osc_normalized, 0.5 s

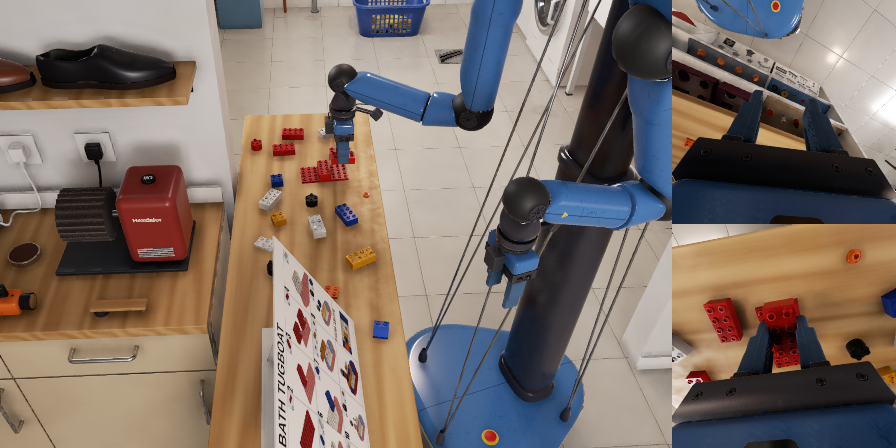R 330 -418 67, 1 1 -100, 24 97 1, 31. L 235 216 157, 0 0 -100, 0 100 0, 49. Base. Camera 791 863 1034, -24 -71 -67, -94 33 0

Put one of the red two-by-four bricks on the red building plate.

[-0.023, -0.115, -0.079, -0.007, -0.004, 0.049, 1.00, 0.000, 0.000, 0.000, 0.000, 0.000, 0.000, -0.05, 0.000, 0.000, 0.000]
